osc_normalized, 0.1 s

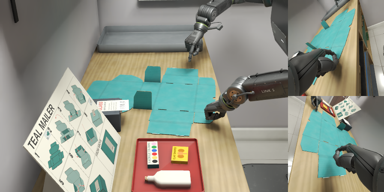R 431 -192 77, 2 0 -100, 66 75 1, 0, tips 28 66 80, 24 92 102, 4 34 54, -8 32 49, -19 31 46. L 387 285 10, 0 -1 -100, -65 76 -1, 0, tips 28 -65 80, 24 -92 102, 4 -34 54, -8 -31 50, -19 -31 45. Camera 569 1424 719, 5 -88 -46, -100 -5 -3

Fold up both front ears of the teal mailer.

[-0.073, -0.042, -0.090, -0.011, -0.005, -0.011, 1.00, 0.000, 0.000, 0.000, 0.000, 0.000, 0.000, 0.000, 0.000, 0.000, 0.000, 0.000, 0.000, 0.000, 0.000, 0.000, 0.000, 0.000, 0.000, 0.000, 0.000, 0.000, 1.00, 0.000, 0.000, 0.000, 0.000, 0.000, 0.000, 0.000, 0.000, 0.000, 0.000, 0.000, 0.000, 0.000, 0.000, 0.000]
